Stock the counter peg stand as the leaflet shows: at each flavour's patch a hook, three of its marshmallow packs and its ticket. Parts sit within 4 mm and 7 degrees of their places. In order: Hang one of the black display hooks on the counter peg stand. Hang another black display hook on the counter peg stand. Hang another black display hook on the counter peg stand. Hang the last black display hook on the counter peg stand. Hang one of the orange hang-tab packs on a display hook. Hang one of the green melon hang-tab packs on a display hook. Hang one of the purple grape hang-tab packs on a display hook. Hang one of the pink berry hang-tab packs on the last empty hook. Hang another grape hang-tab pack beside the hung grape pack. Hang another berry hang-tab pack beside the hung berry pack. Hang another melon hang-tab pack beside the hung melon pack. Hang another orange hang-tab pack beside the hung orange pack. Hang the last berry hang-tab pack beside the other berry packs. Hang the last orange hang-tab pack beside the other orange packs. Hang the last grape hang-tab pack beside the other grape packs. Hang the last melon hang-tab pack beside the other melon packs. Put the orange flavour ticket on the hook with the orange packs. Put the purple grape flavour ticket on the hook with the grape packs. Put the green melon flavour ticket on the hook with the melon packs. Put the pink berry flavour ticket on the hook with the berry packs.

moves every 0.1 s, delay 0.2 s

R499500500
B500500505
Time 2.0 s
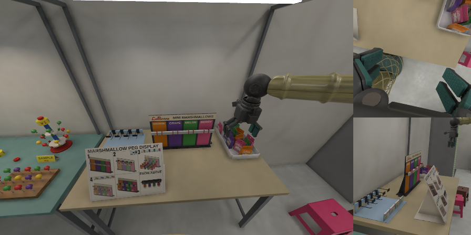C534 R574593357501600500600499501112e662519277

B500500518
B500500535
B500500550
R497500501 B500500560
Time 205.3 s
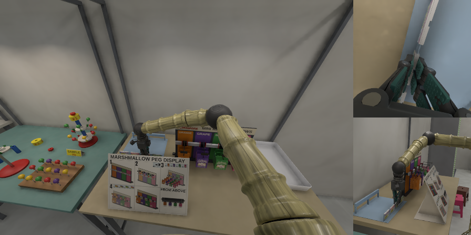C534 R441677396500600500511500599007e548572363

R500474499e503488500
R502474499e505484499
R507470495e512479498
R513462492e520474497
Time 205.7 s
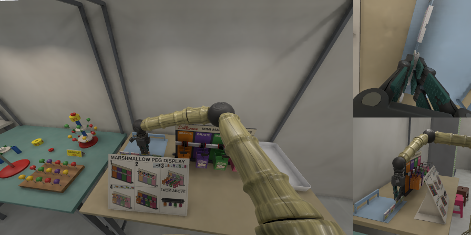C534 R441668396500600500511500599007e550567363

R520458486e526472496
R525458484500500499500e531470494
R529459482e534471493
R530461480e536473491
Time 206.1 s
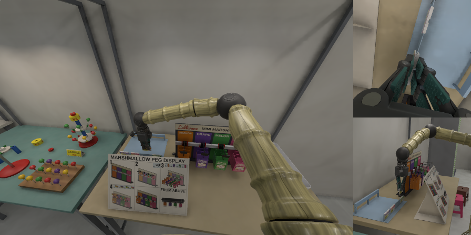C534 R449650391500600501511499599007e561555361

R532463479e537474489
R533463479500499500500e539474487
R534465478e538476486
R536468477e538479485
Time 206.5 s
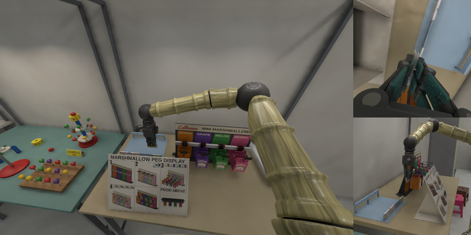C534 R463634382499600502510499599007e578543356

R537471476e539482483
R538473475e540483481
R540477473e541486480
R541482472e542489479
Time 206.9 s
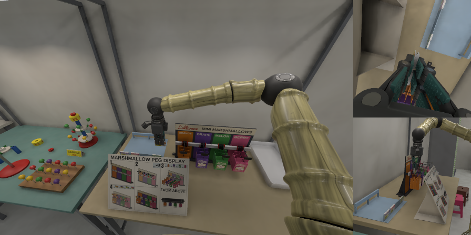C534 R479620372499600502510498599007e595534349

R543489471500500499500e543493477
R542494471e542497477
R537500475e537501480
R531505481e530504484
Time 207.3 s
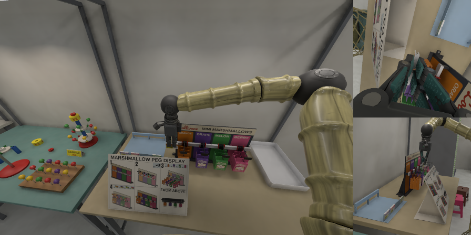C534 R497615360500600503510497599007e614531339

R522509489
R514510496
R506507500
R501503500
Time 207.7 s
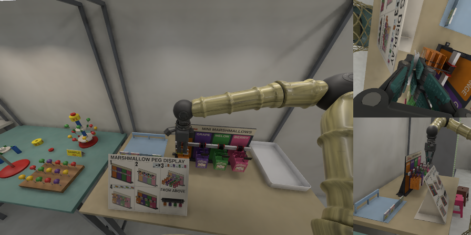C534 R508618354500600502510498599007e624533334

hold
hold
R501505508
R502511515
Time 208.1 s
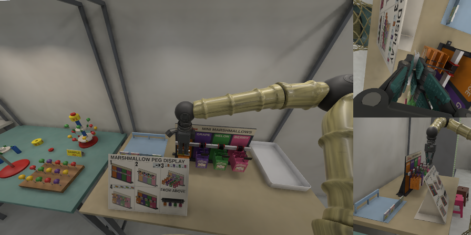C534 R508619354500600502510498599007e624533334

R502514518e499510505
R502513516500501500500e499511505
R502510511
R501508506
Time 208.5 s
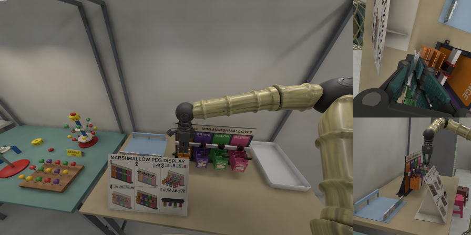C534 R509624361500600501511499599007e624537335

R500509502
R499510501
R499511500
R499511500
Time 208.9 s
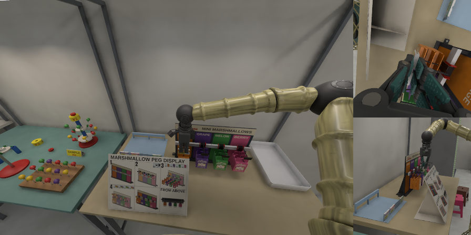C534 R509628363500600502511498599007e623538337

hold
R500502499
hold
hold
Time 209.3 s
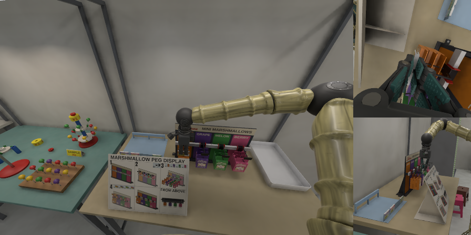C534 R509631363500600502511498599007e623539337

R500499500500500500517
Re500504501
hold
hold
R499499500
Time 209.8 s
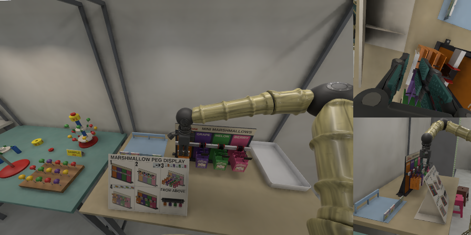C534 R509631363500600502511498599024e623541337

R499492499
R499484500
R495482501
R489484503
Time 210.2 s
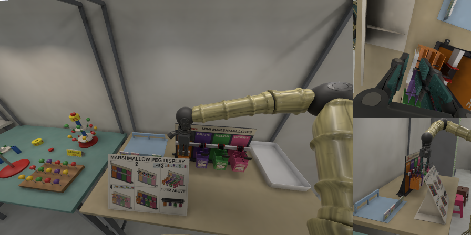C534 R509628363500600502511498599024e623538336

R476487508e479495511
R463490513e466496518
R455496515e457498522
R451501516e452501523
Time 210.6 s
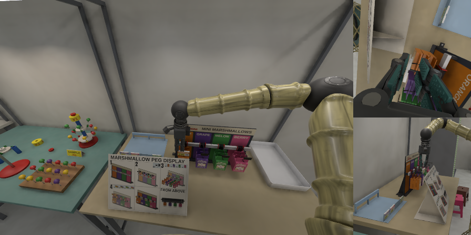C534 R499622366500600502511498599024e614535341

R451506516500500500500e452504522
R451509517e452505520
R452514517e453508518
R454519516e454513517
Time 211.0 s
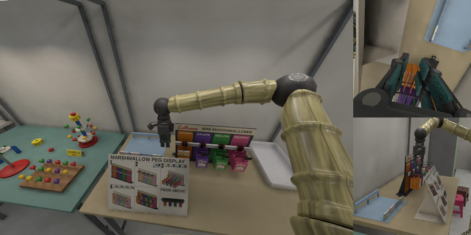C534 R478624373501600501511499599024e593537350

R455523515e455515515
R456525515500500501500e456517513
R457525516e456521512
R456525516e455521510
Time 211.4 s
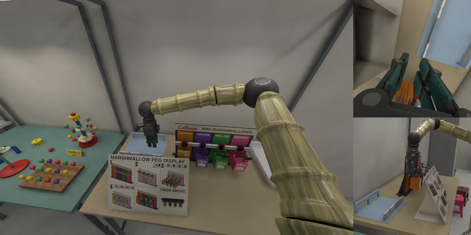C534 R458633380501600500511500599024e573543357

R456524516e454521508
R456524516e454522506
R456524516e455521503
R456524515e453522501
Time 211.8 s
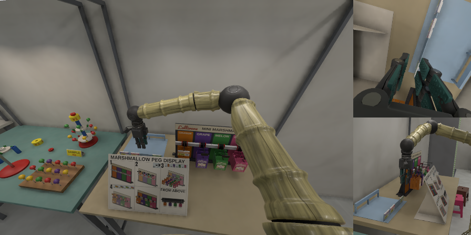C534 R439643387500600500511500599024e552552361

R456524515e453524499
R456523516e452526497
R456525516e451527494
R457526515500500501500e451527491
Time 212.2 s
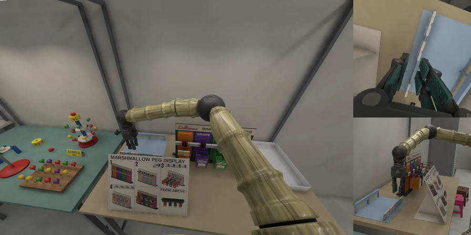C534 R419653393500600500510500599024e531563360

R461526514e454530490
R468525512e461527489
R479522508e473519491
R488516505e484515495
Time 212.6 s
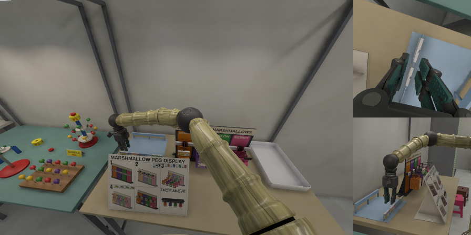C534 R403664399500600499511501599024e511575355

R496506504
R499503501501500500500
hold
R500500500
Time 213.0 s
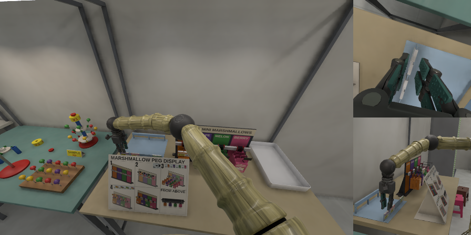C534 R399669400500600499510501599024e506580354

hold
hold
R500506500500500500496
R499513501
R498516501
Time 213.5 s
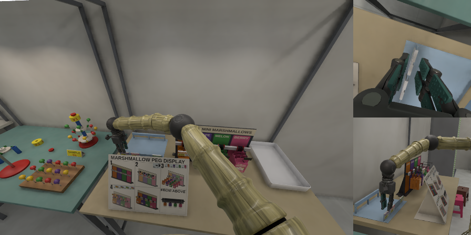C534 R399670400500600500510500599024e506580354

R499515501
R500513499
R500510500
R500506500
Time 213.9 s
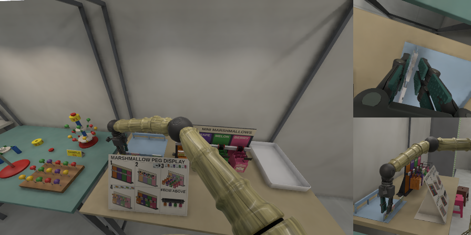C534 R399676400500600500510500599020e504584353

hold
hold
R500499500500500500487
hold
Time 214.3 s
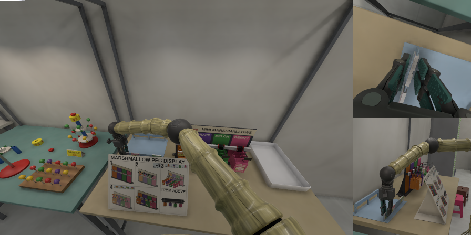C534 R399679400500600500510500599020e504585353

hold
hold
R500498500
R500489500e504495501
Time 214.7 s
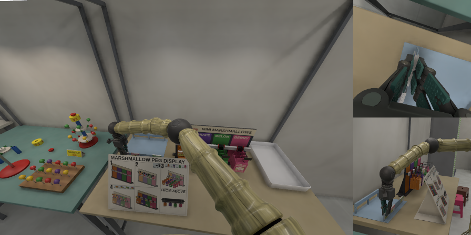C534 R399679400500600500510500599007e504585353

R500479500e505489502
R501476500e505486502
R503477498e507487503
R510474496
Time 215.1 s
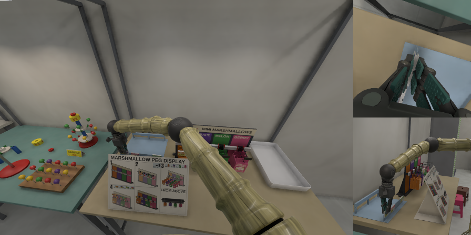C534 R399672400500600500510500599007e505580353

R519471493
R530468490500500500500
R537466487e546468511
R541466485500500500500e550471510
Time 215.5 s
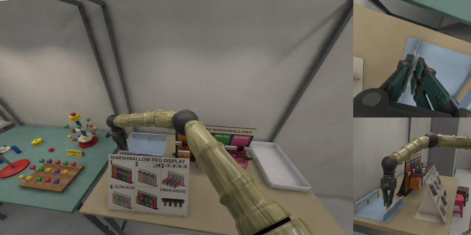C534 R405661398500600500510500599007e516569357

R542468485e549473507
R543469485e547472504
R543471484e547473501
R544471484e547474499
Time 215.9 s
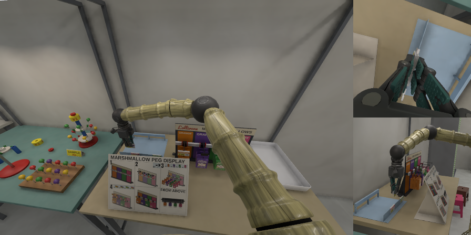C534 R422646392500600502510498599007e538556360

R544472484e546477497
R545474483e547479495
R547476483500500499500e547480493
R548477483e549479490
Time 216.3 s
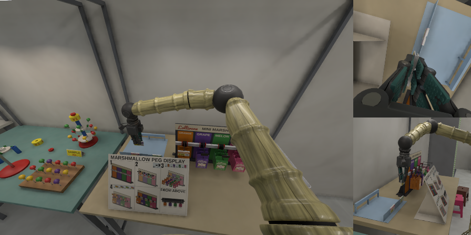C534 R441634386499600502510499599007e559545359

R547479483e548483489
R548481483e548486487
R549483483e549487485
R549485482e549489483
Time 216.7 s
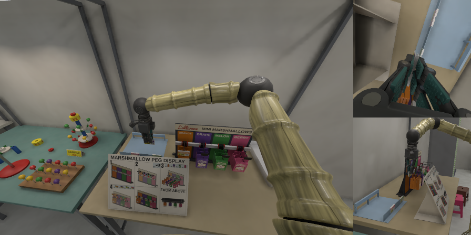C534 R462624379500600502510498599007e580537354

R550487481e549491481
R550490481e550493479
R550491481e549496478
R550494481500500499500e549499476
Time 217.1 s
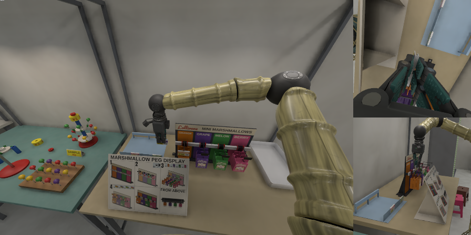C534 R483617371500600502510498599007e602533346

R551497481e549502474
R552499480e549503471
R551501480e548504469
R551503480e548508467
